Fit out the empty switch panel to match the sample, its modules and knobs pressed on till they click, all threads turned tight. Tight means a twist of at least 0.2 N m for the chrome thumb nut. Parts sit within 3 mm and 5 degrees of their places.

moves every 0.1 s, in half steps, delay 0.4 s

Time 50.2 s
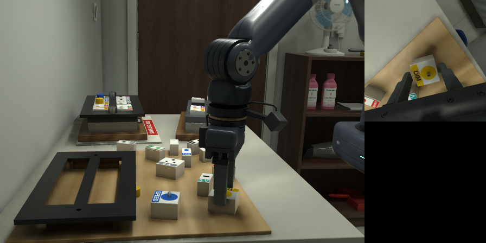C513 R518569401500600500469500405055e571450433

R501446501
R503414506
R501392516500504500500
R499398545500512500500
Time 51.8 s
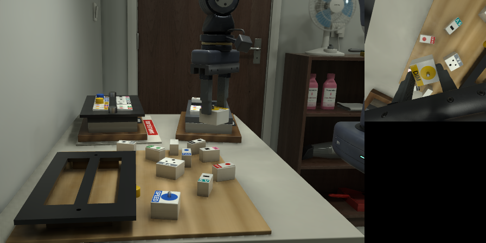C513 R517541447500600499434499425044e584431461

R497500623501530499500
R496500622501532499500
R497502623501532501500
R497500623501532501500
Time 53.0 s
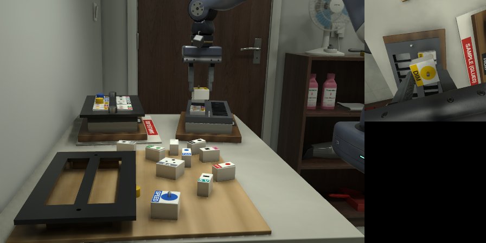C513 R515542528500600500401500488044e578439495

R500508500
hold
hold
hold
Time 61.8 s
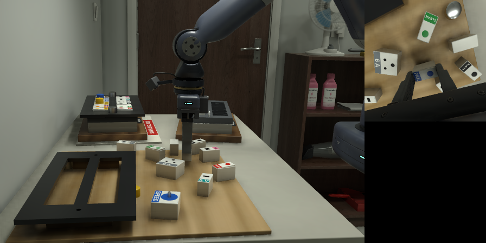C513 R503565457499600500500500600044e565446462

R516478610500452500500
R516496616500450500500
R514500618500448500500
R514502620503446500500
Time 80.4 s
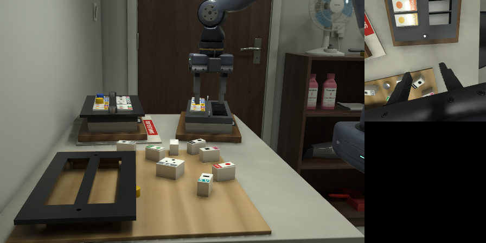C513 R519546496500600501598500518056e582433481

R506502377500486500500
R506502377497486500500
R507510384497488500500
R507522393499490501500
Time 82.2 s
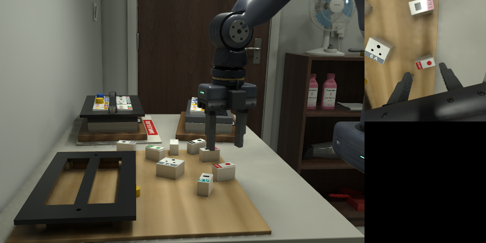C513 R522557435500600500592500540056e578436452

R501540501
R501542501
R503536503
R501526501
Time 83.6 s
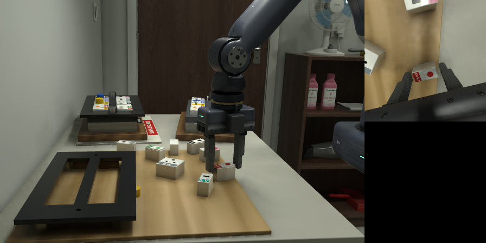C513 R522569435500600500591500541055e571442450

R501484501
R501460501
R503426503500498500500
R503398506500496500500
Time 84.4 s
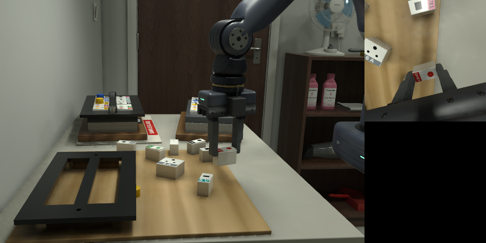C513 R522557436500600500591500542044e577438452

R509496589500422500500
R509502589500422500500
R509502592501420501500
R509502589501422501500
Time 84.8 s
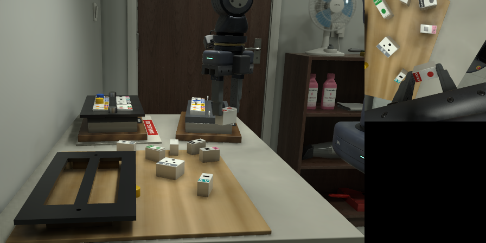C513 R523540448500600500570501571044e589429459

R507500588501422501500
R509500589501422501500
R509502589501422499500
R509502589501420499500
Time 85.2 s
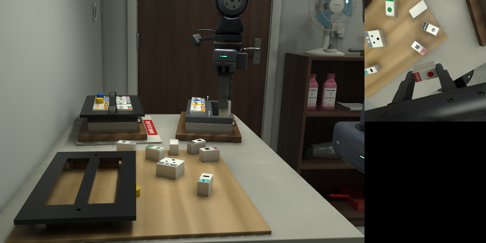C513 R525541467499600499519501598044e591428467

R509502589501422501500
R510500591501420501500
R509500589501422501500
R507502588500422500500
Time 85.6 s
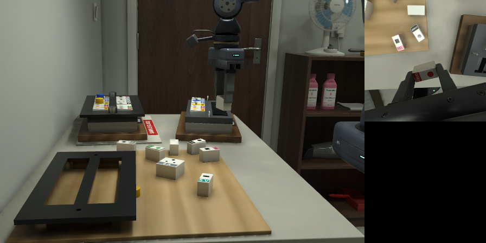C513 R527541487500600499462501592044e591428474

R509504586500422500500
R509508586501422501500
R506518569501438501500
R504536538503466500500
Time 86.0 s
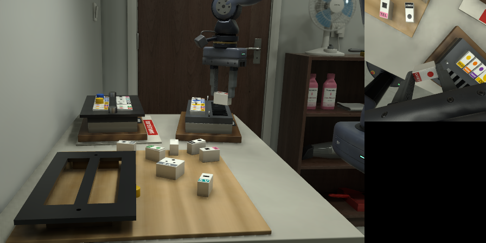C513 R529541506500600499417500556044e590429482

R503536514503486500500
R503518503
hold
hold
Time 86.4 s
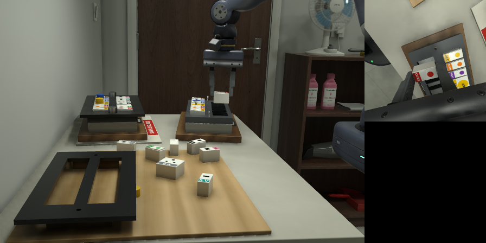C513 R530545523500600499400500510044e588432490

hold
hold
R500500497
hold
hold
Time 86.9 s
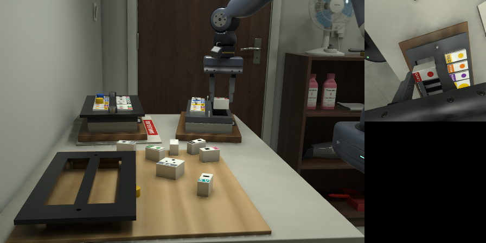C513 R530549524500600500400500506044e586434492

hold
R500506500
R499514499
R500518500
R501520499
R501524499
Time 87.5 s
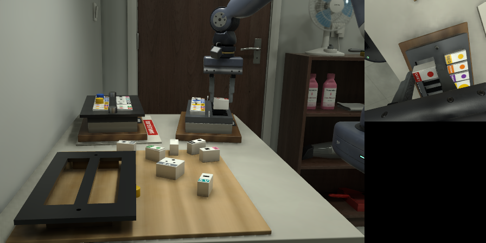C513 R530549523500600500400500506044e586434492

R501526499
R501530501
R500530503
R500530503
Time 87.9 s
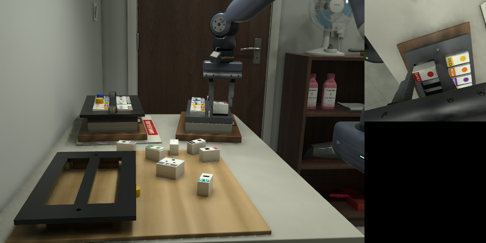C513 R530553523500600500400500506044e584435493

R500530503
R500528503
R500526503
R501510501
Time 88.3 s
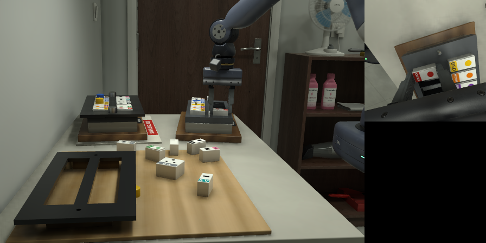C513 R530557523500600500400500506044e581437494

R501494501
R501490501
hold
hold
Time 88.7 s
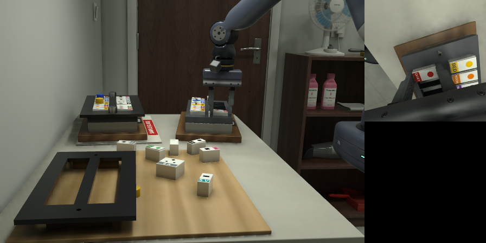C513 R530558523500600500400500506044e580438494

R500490503500500500512
hold
hold
hold
R501486499
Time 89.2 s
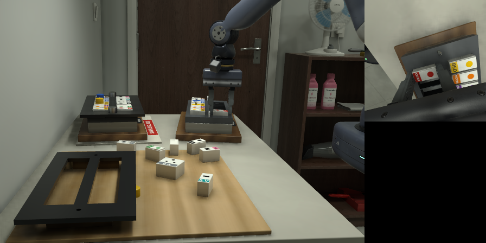C513 R530558523500600500400500506044e581437494

R501462499
R490444482500504500500
R467440454500512500500
R447454429500520500500
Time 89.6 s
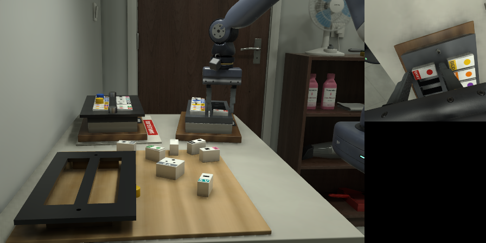C513 R530557523500600500400500506056e581437494

R435484413500526500500
R430504406500528500500
R429508404500528500500
R428506403499528501500
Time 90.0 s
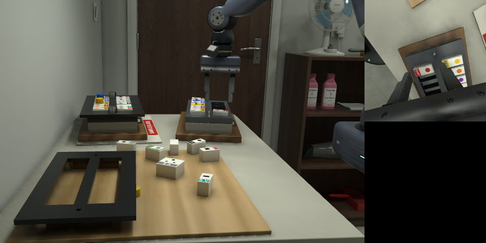C513 R528548521500600500400500508056e585433489

R429508404499528501500
R428508403499528501500
R428508403500528500500
R429514407500528500500
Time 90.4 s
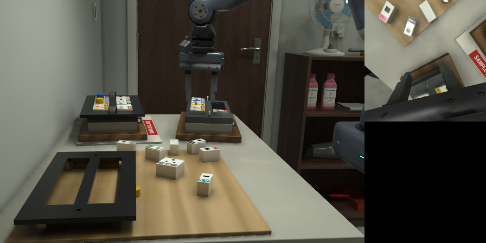C513 R513545501500600501404500527056e578436481

R436528414499526501500
R454538439499520501500
R478544469
R493536490
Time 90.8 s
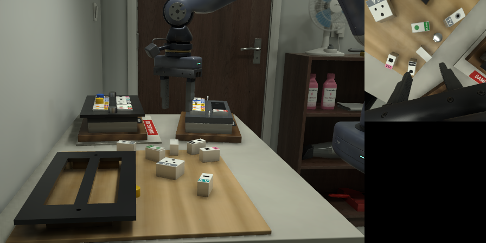C513 R495547477500600501413500549056e567443472

R500518500499500501500
hold
hold
hold
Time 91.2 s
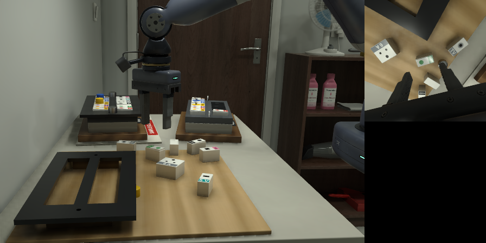C513 R485555463500600501421500561056e558453465

hold
hold
R503498503
hold
hold
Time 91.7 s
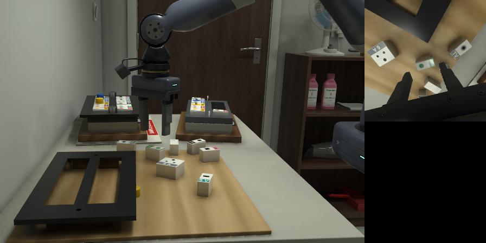C513 R485557463500600500421500561056e557454465

hold
R501512501
R501528501
R503540500
R503544500
R501536501
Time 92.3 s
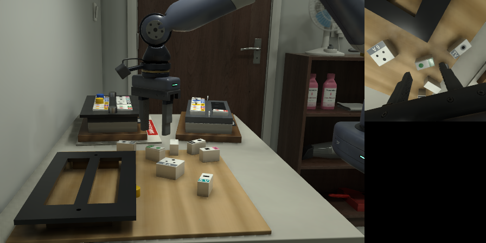C513 R485557464500600500421500561056e557454465

R501526501
hold
R503502500
hold
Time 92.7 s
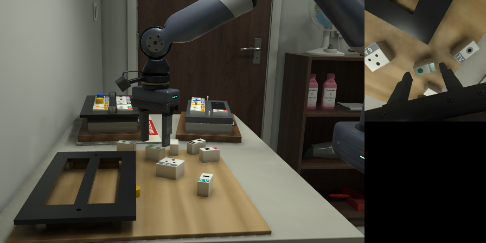C513 R485564464500600500421500561056e555457465

hold
R501498501500500500478
hold
hold
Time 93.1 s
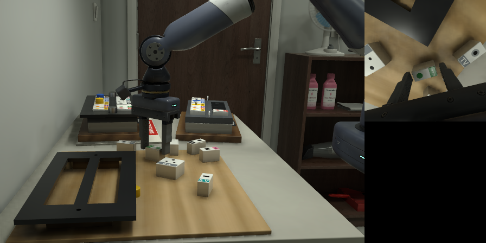C513 R485569464500600500421500561056e553459465

hold
R500496500
R500474500
R503446500
R504414501500502500500
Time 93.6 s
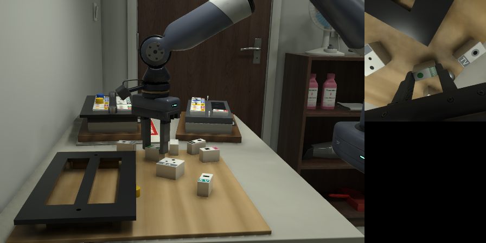C513 R485569464500600500421500561044e553459465

R508394509500508500500
R520396526500528500500
R533414546500550500500
R542450560499564499500
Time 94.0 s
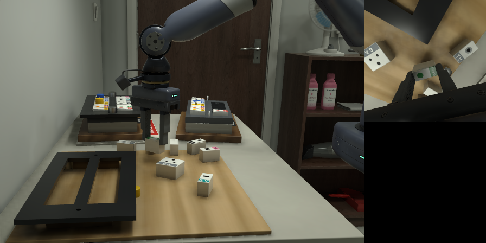C513 R485561464500600500421500561044e555456465

R546482567499572499500
R547500568501574499500
R550502568501576499500
R549500567500576500500
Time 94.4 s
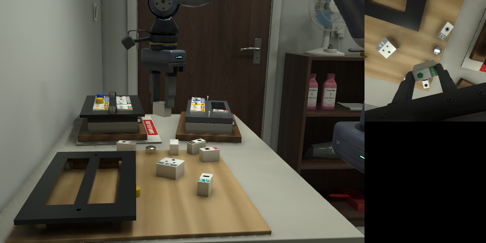C513 R490541471499600500440500580044e565445468

R549500567500574500500
R549502567500574500500
R547502568501576499500
R547500568501576499500
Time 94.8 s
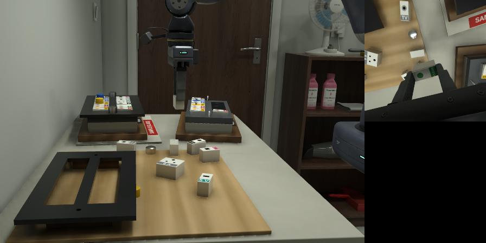C513 R498540484500600500486500599044e572440475

R549500567500574500500
R549502567500574500500
R547502566500574500500
R547500566501574499500
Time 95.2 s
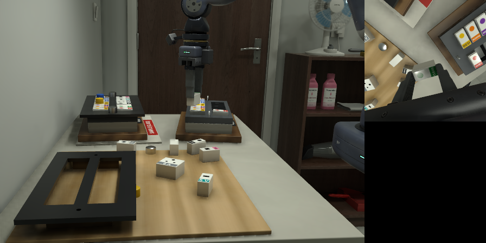C513 R509541498500600500541500591044e578436481

R547500568501574499500
R546506567500574500500
R542514560500568500500
R529528539500544500500
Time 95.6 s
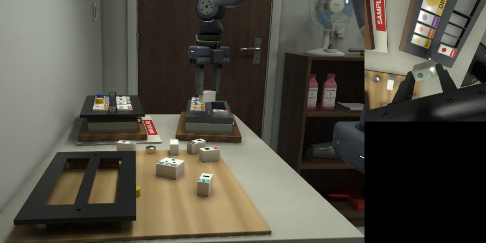C513 R520541515499600500587501549044e583434487

R514538517501520499500
R504528504501506499500
hold
hold
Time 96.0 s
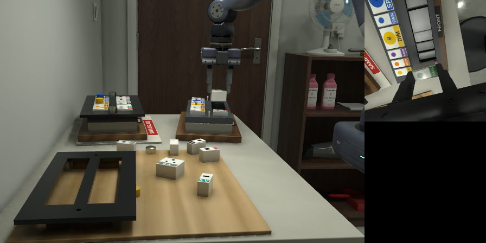C513 R529544528500600500600500499044e587433493

hold
hold
hold
R501500499
hold
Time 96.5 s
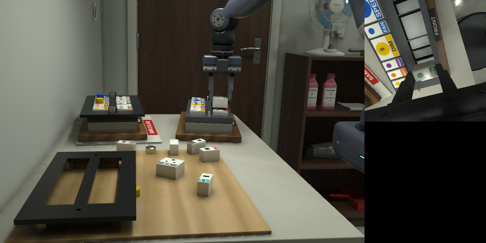C513 R530548529500600500600500494044e585435495

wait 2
R501508499
R501516499
R501520499
R501522501
R501524501
R500526500
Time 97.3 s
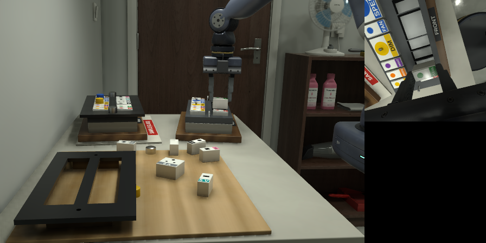C513 R530550529500600500600500495044e585435495

R501528499
R500534500
R500534500
R500538500
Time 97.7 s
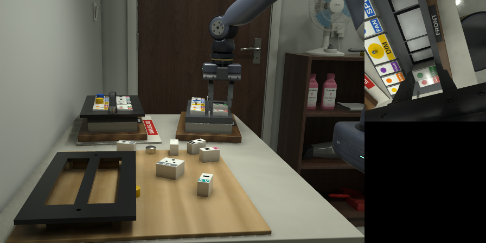C513 R530555529500600500600500495044e583437496

R500532500
R500530500
R500514500
R500496500
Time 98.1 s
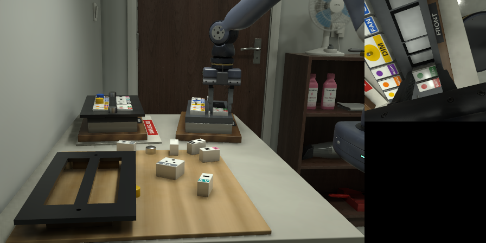C513 R530558529500600500600500495044e581439498

R500494500
R500492500
hold
hold
R500492500500502500512
